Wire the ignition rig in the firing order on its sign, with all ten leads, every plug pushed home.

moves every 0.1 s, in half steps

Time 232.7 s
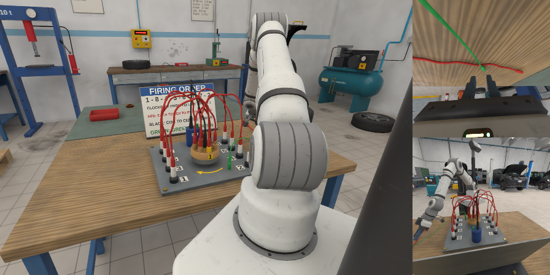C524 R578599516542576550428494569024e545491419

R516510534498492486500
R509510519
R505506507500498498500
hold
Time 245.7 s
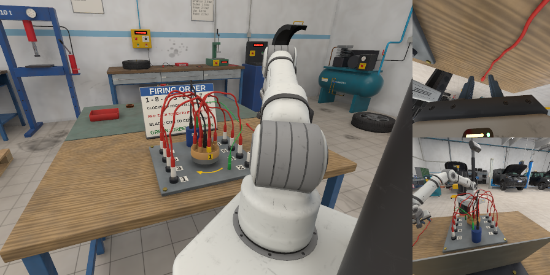C524 R593599472524578442574523563032e558511426

R541502453491524471500
R541502453491524473500
R541502453491524473500
R541502453491524471500
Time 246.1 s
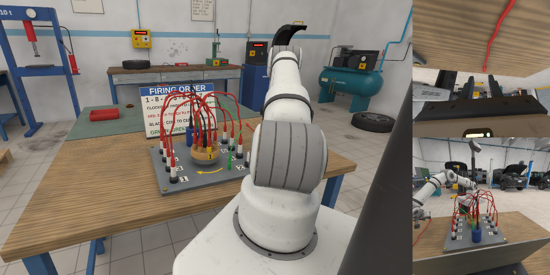C524 R602599462528569433588510547032e562511425

R537506455492522475500
R530510462495516481500
R520510472496510487500
R511510482
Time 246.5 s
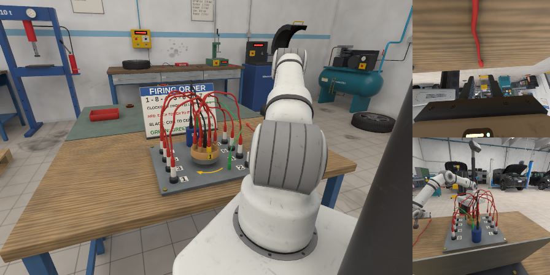C524 R607601455529562427593500537032e566513425

R505508493498502498500
R502504498
hold
hold
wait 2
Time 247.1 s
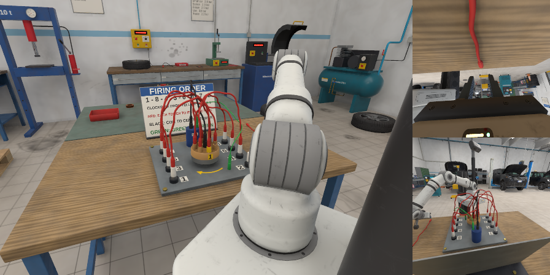C524 R608602454529561427593500537032e566513425

R506524485502494500500
R511548472502490500500
R513552469500492500500
R510540476
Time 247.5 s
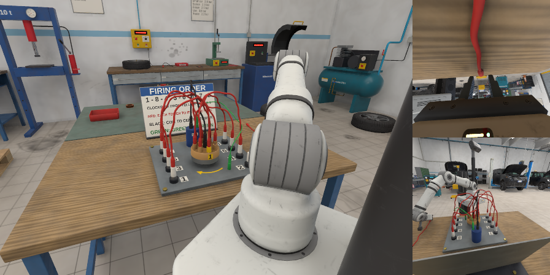C524 R610611449533562428591500541032e567514424

R507526483
R506514489
R503508493
hold
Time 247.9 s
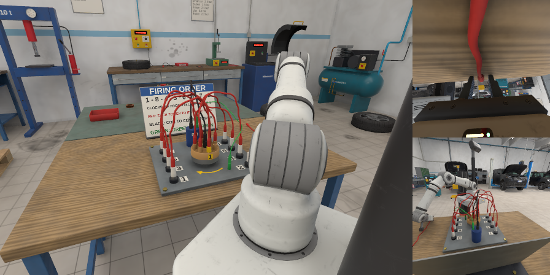C524 R611614447533562428591500541032e568515424

hold
R500500500500500500468
hold
hold
hold
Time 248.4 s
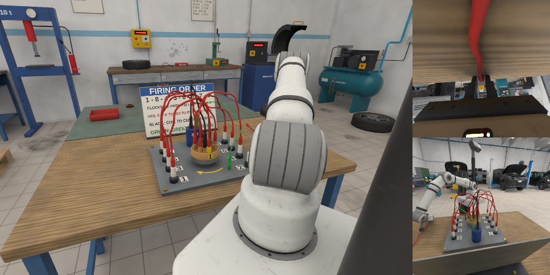C524 R611614447533562428591500541014e568515424

hold
hold
hold
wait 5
R500484500
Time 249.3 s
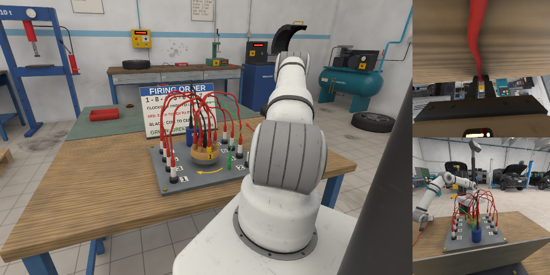C524 R611614447533562428591500541012e568515424

R500462500502500502500
R494438501507498507500
R486426500512496512500
R477424498521496519500
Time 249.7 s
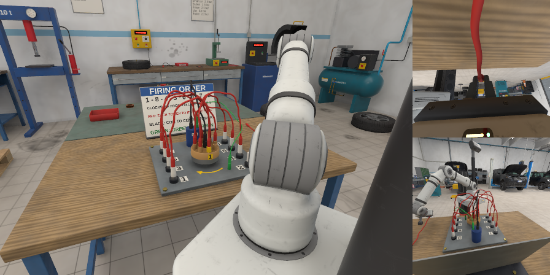C524 R609601447530569434590502543012e567503420

R471426497526496522500
R469428495528494524500
R467430495528494524500
R469430495530494523500
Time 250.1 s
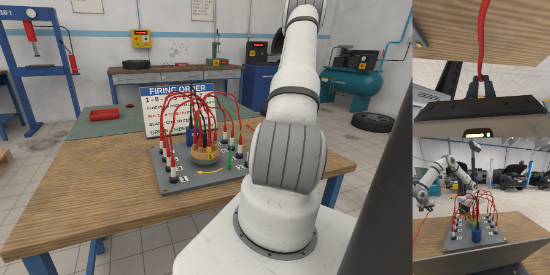C524 R602585446520585451587508548012e564481408

R470428493530494523500
R470426493530494523500
R466426494530494521500
R461432495530494521500
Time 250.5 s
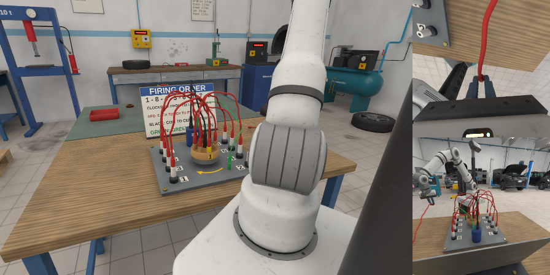C524 R595570445507596473583509555012e561464392

R452442494530494523500
R440458494530494523500
R428472494530492521500
R416490496530492521500
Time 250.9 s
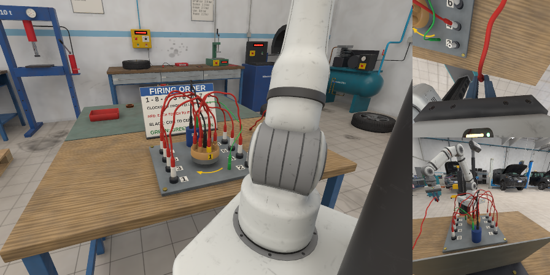C524 R581562443492600495579509561012e555454377

R408504497528492524500
R402518498530492523500
R398528499530492521500
R394532498528494522500
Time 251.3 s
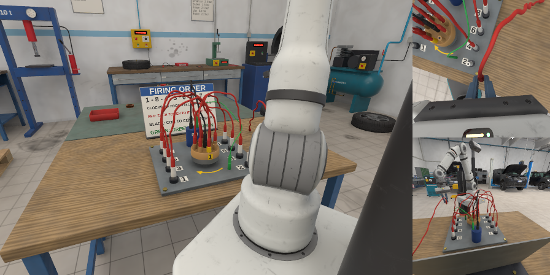C524 R560566443477596515573507567012e550449369

R392534498528494520500
R390528498525494518500
R388520497523492518500
R386514499521490519500
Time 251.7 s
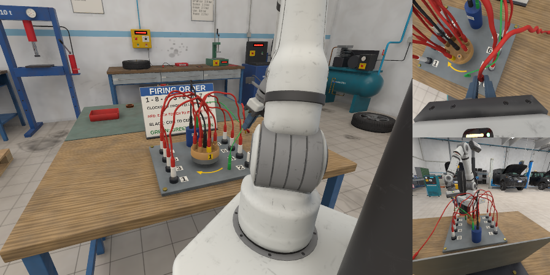C524 R537571443464588530569504572012e545448368

R386510499519490517500
R388512499519492515500
R396516499519492515500
R427528502514494510500
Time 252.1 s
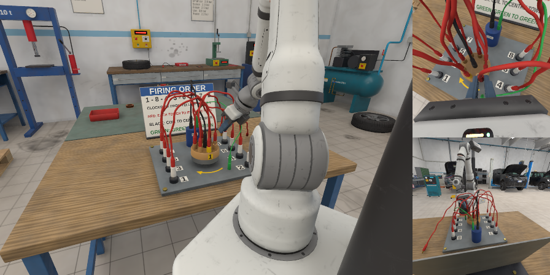C524 R515574443453579539565501576012e539449370

R458534505509498505500
R480530503
R492518501
R498508500
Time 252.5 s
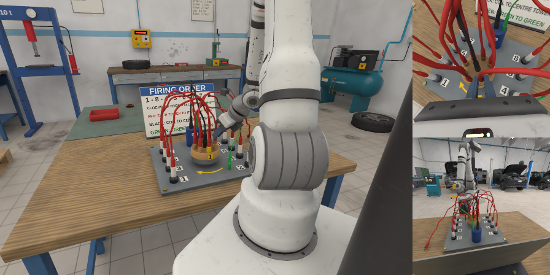C524 R511580443452578541565499576012e538451377

hold
hold
hold
hold
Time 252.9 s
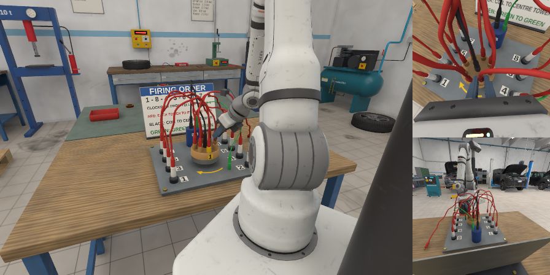C524 R511580443452578541565499576012e538452377

hold
hold
hold
R498508502
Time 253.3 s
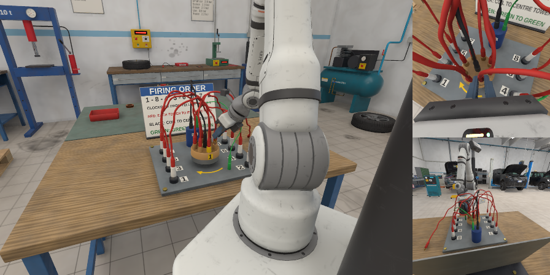C524 R511580443452578541565499576012e538452377

R498516502500498500500
R498522502
R500520500
R500514498
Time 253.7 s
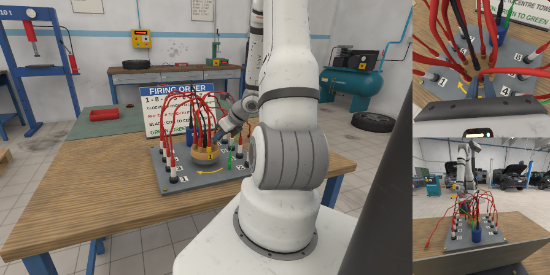C524 R511584444452578541564500577012e538454381

hold
hold
hold
hold
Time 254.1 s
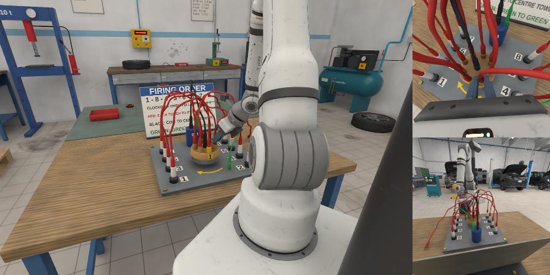C524 R511584444452577541564499577012e538454382

R500510500
R500518500498500498500
R500526500497500496500
R500530500495500495500
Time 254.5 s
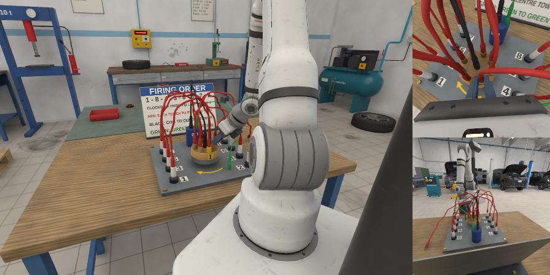C524 R511586444452577541564499577013e538455384

R500524500497500496500
R500522500498500498500
R500510500
R500500500
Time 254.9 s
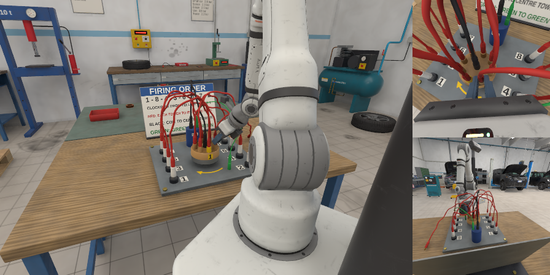C524 R511586444451577541564500577012e538455384

R500498500
R500496500
hold
hold
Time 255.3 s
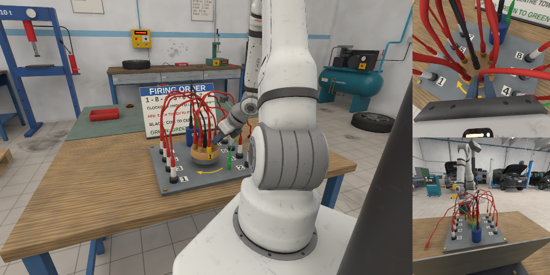C524 R511586444452578540564500577012e538455383

R500496500500500502510
R500496500500500502509
hold
hold
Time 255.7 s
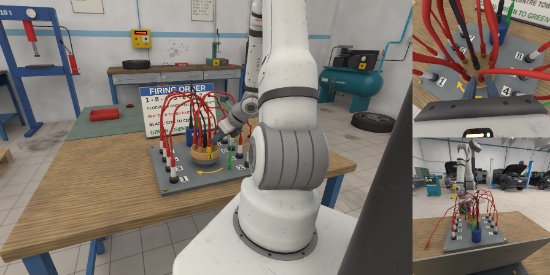C524 R511586444452578540564500577021e538455383

R505494495
R512478490
R526464485501496496500
R540456483505488491500
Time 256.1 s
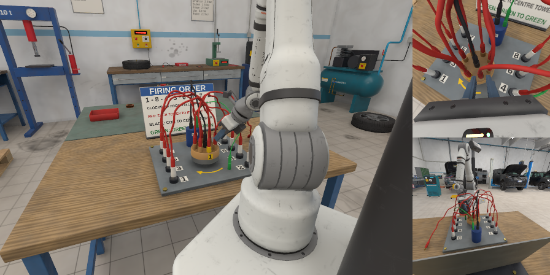C524 R515580441453579540562498578021e539452378

R547462488506480487500
R552476493507474481500
R551488502507472479500
R552494507507470479500
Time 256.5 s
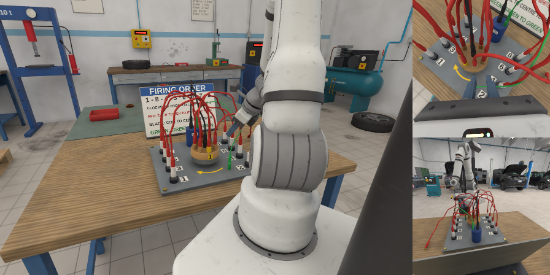C524 R526576440456583535545486588021e542449370

R553496513507470479510
R554496519508470476500
R551494526508470476500
R550494534507470479500
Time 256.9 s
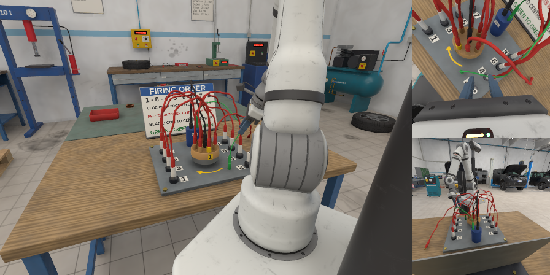C524 R537574445463588531521476595031e545449371

R552492544507470481500
R552490554507470481500
R547492561507468479500
R542494566507468479500
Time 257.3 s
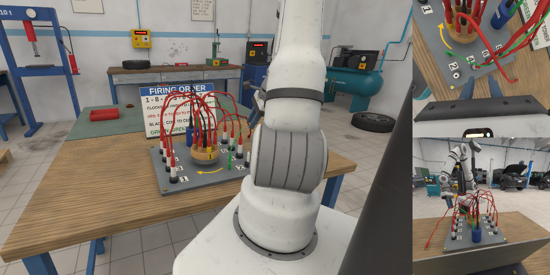C524 R548573457470591527495470595031e548452377

R536500567507470479500
R531504564505470479500
R527510562505470479500
R523516561507468479500
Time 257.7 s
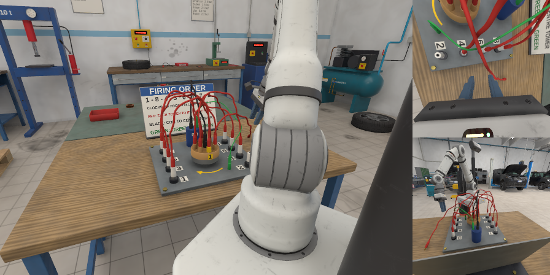C524 R554574470479595524469470590031e549458386

R518520558507468479500
R513522555507470479500
R511524555505470481500
R509528555505470481500
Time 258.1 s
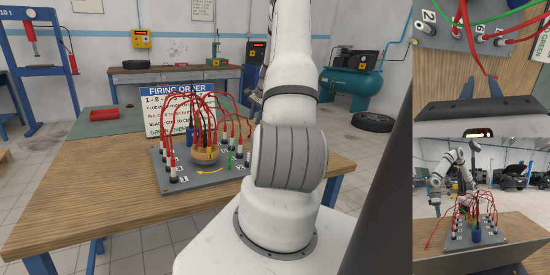C524 R557579482487596524444473579031e549464396

R511530553505468479500
R509532551505468479500
R507532552505468479500
R507532552505468481500
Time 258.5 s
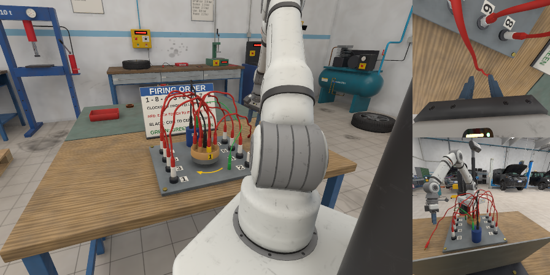C524 R559586494496597525424481562031e548472405

R504532550505468481500
R502532548505470479500
R500532549505470479500
R500532549507468481500
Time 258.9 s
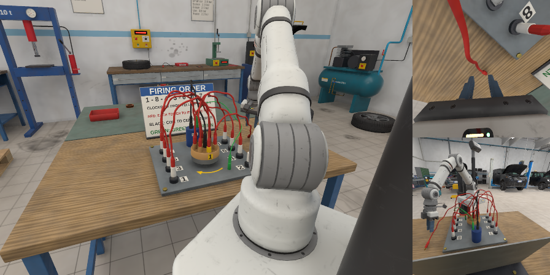C524 R559593504505596528410492542031e547481412

R499532543505472483500
R498530535504478487500
R498526525503486491500
R502518512501494496500
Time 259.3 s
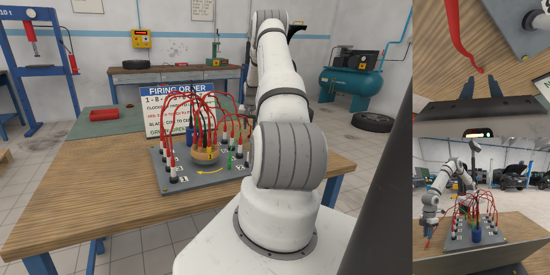C524 R559599511509595531404500529031e545489418

R501510504502498498500
hold
R500502500
hold
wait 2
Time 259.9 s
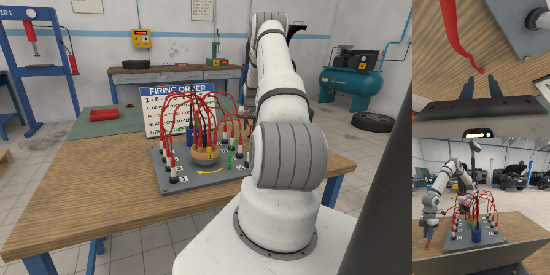C524 R559600511509595531404500528031e545490418

R504524510489508504500
R507550519479516508500
R507558519483512505500
R504544510
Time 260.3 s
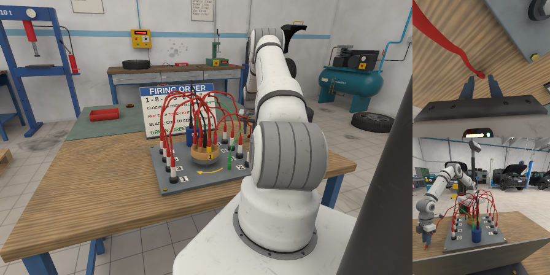C524 R560609514508598521406500535031e546501424

R503526504
R503518504
R502510502
hold
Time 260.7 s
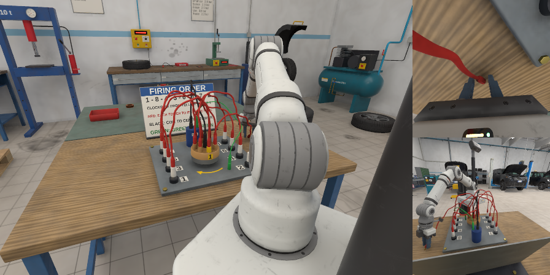C524 R561613515508598520406500535031e547504426

hold
R500500500500500500468
hold
hold
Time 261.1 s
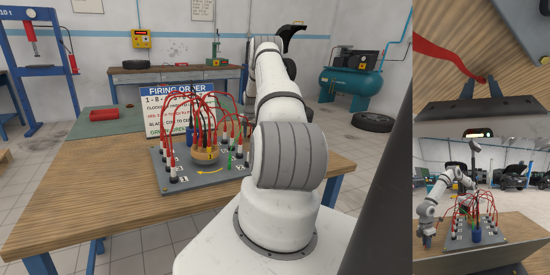C524 R561613515508598521406500535027e547504426

hold
hold
hold
hold
hold
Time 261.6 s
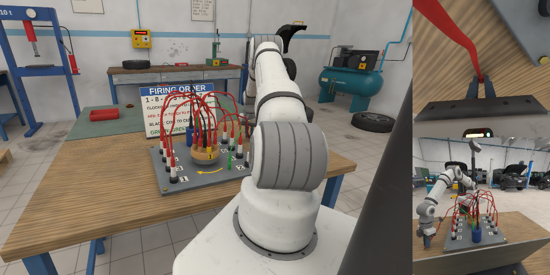C524 R561612514508598521406500535012e547504426

R500484500
R500466498500502502500
R499450482497508507500
R498448464492514512500
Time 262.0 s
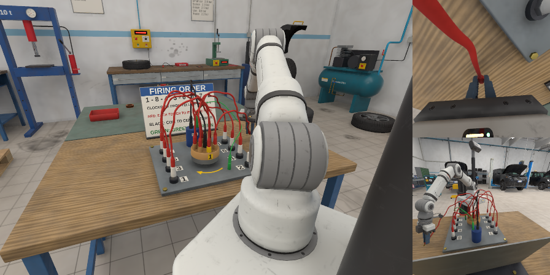C524 R560605512506598519408498539012e547499424

R493460448489522516500
R490476439485526519500
R487484433485526521500
R487486433485526521500
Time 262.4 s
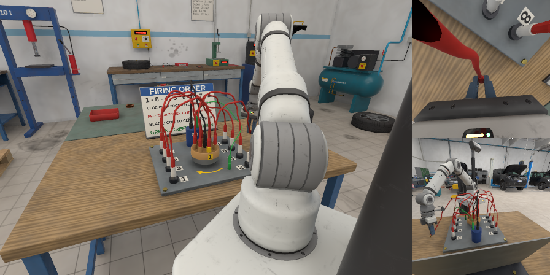C524 R558600499494599510417490555012e549490418

R489484433485528521500
R489482433485528521500
R487480433485526521500
R489478433485526521500
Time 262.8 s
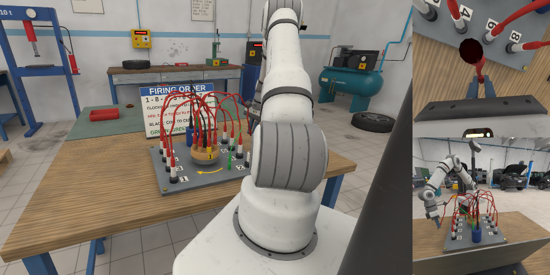C524 R556596485480598502432485572012e552483413

R489478433485528521500
R489480435485528521500
R487480435485526521500
R485480436485526521500
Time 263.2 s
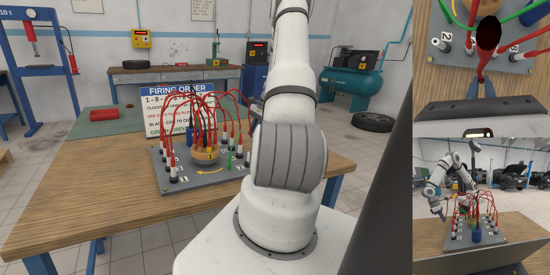C524 R553592471465594497451484586012e555476406

R485480436486526523500
R487478437486526523500
R490478439483528521500
R487478437483528521500
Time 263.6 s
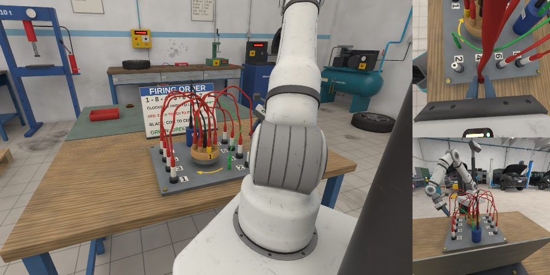C524 R550587458450587496472488595012e558470400

R487476435485526521500
R489474435485526519500
R487478437485526519500
R484486444487526520500
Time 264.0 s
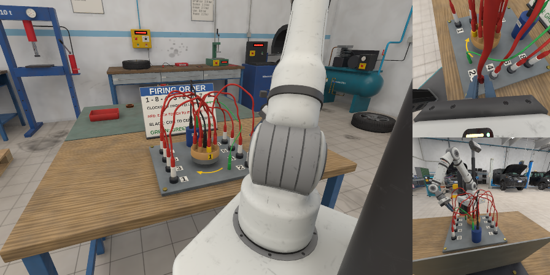C524 R547583444437578499493496600012e561465392

R485508458491520516500
R485526474493510509500
R488528490
R493518497498502500500
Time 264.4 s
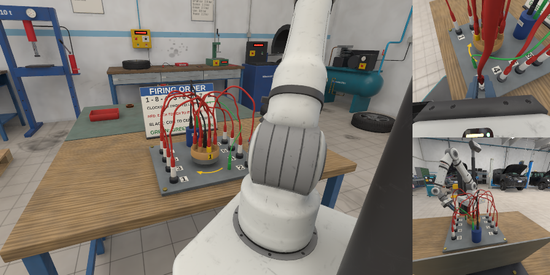C524 R545587439433574501500499600012e563466393

hold
hold
hold
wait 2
R500510502
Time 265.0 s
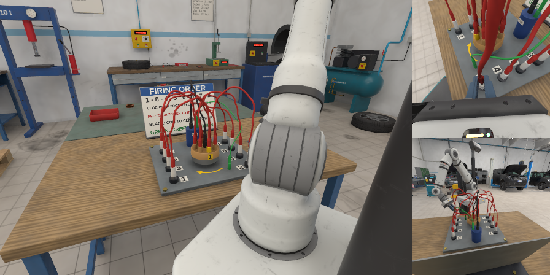C524 R545588439433574501501500600012e563466393

R502518502500498498500
R502524502
R500522500
R500514498
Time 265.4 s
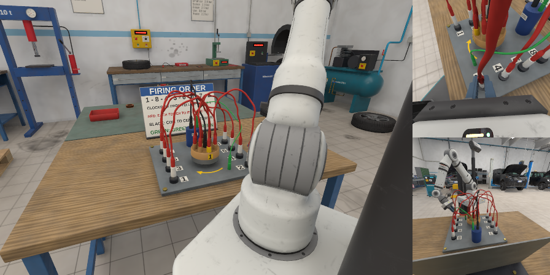C524 R545592439433574500500500600012e564469396

hold
hold
hold
R500510502
R500518502
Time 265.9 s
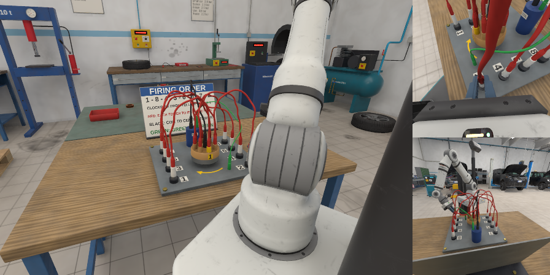C524 R545593439433574500500500600012e564469396

R498524502501500496500
R498528502501500492500
R500524502502500498500
R500524502501500504500
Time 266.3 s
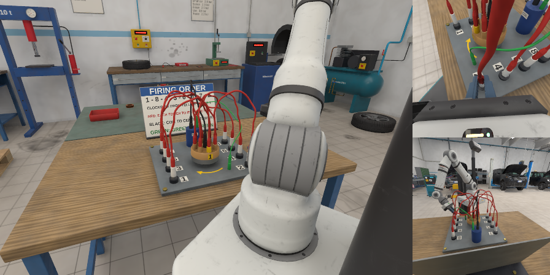C524 R545594439432573500500499600012e565471398

R500524502500500500500
R498522502501500494500
R498510502
R498500502499500494500
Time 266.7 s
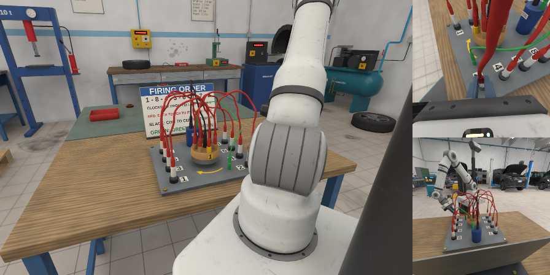C524 R545594439432573500500499600012e566471398

R498496502
hold
hold
R500496502502502500510
